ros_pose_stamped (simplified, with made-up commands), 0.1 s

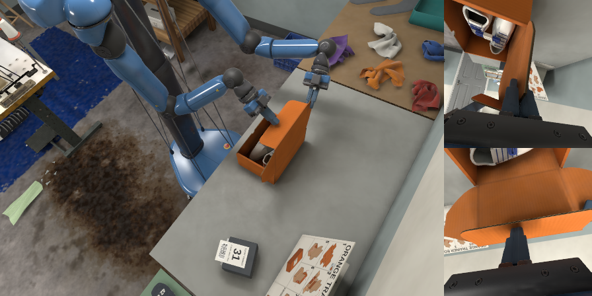R 566 -6 1114, 77 1 -64, -1 100 0, 0. L 625 160 1064, 18 -80 -57, 98 21 1, 7. Base. Camera 901 -555 2030, -41 32 -85, 79 59 -15
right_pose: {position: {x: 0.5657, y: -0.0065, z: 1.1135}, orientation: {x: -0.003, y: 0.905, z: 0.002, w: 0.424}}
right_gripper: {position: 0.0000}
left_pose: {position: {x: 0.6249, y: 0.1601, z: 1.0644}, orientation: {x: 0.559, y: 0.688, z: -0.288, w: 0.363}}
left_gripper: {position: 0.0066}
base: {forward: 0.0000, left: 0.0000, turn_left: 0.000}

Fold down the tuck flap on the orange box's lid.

right_pose: {position: {x: 0.5740, y: -0.0068, z: 1.0852}, orientation: {x: -0.004, y: 0.907, z: 0.003, w: 0.421}}
left_pose: {position: {x: 0.6255, y: 0.1605, z: 1.0648}, orientation: {x: 0.557, y: 0.691, z: -0.288, w: 0.360}}
left_gripper: {position: 0.0002}
base: {forward: -0.0001, left: -0.0001, turn_left: 0.000}
